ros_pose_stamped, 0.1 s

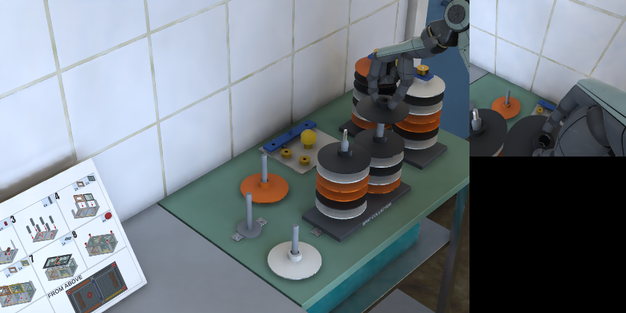R 498 55 273, -7 29 -95, 97 24 0, 15, tips 20 32 148, 21 77 150, 8 54 76, -13 51 67. Base. Camera -613 1113 1213, 70 -41 -59, -53 -85 -3
pose: {position: {x: 0.4982, y: 0.0552, z: 0.2732}, orientation: {x: -0.611, y: -0.777, z: -0.093, w: 0.121}}
gripper: {position: 0.0147}
thumb: {thumb_x: 0.0198, thumb_y: 0.0318, thumb_z: 0.1483}
index: {index_x: 0.0211, index_y: 0.0768, index_z: 0.1498}
middle: {middle_x: 0.0081, middle_y: 0.0545, middle_z: 0.0758}
ring: {ring_x: -0.0135, ring_y: 0.0513, ring_z: 0.0674}
base: {forward: 0.0000, left: 0.0000, turn_left: 0.000}

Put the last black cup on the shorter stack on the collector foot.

pose: {position: {x: 0.4973, y: 0.0552, z: 0.2551}, orientation: {x: -0.611, y: -0.777, z: -0.093, w: 0.120}}
gripper: {position: 0.0005}
thumb: {thumb_x: 0.0206, thumb_y: 0.0441, thumb_z: 0.1455}
index: {index_x: 0.0227, index_y: 0.0651, index_z: 0.1467}
middle: {middle_x: 0.0081, middle_y: 0.0537, middle_z: 0.0764}
ring: {ring_x: -0.0135, ring_y: 0.0505, ring_z: 0.0679}
